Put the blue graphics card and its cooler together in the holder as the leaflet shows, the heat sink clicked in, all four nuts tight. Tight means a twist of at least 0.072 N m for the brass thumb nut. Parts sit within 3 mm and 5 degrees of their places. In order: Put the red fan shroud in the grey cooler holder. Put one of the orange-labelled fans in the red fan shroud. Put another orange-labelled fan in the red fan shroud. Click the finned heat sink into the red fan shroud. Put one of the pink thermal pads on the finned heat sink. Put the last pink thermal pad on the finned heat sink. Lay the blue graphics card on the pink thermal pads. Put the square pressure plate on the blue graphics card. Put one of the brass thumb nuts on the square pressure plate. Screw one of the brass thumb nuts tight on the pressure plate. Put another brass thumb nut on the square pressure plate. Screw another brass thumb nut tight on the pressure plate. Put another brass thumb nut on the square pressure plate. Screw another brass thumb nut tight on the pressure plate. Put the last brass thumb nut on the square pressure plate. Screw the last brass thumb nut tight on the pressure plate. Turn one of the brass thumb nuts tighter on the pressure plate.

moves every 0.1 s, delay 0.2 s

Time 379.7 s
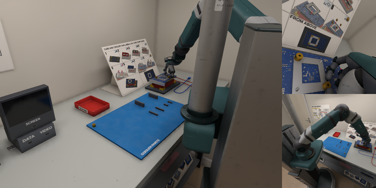C526 R548603530500600500479500598004t510533606i526560608m507543573e572494437

R501500500t505508499i495492498
Rt505505499
hold
Rt506504498i497496498
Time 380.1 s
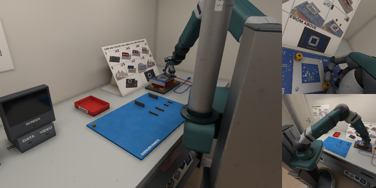C526 R548603530500600500479500598000t509537606i526555608m507543573e572494437

Rt507503497i496496497
Rt508503497i496496497
Rt508504497i496496497
Rt508505497i496496497
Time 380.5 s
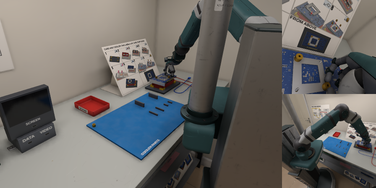C526 R548603530500600500479500598000t510536606i524557608m507543573e572494437

Rt508505497
hold
R499501499t504504497
R498500499t504501498i500500499
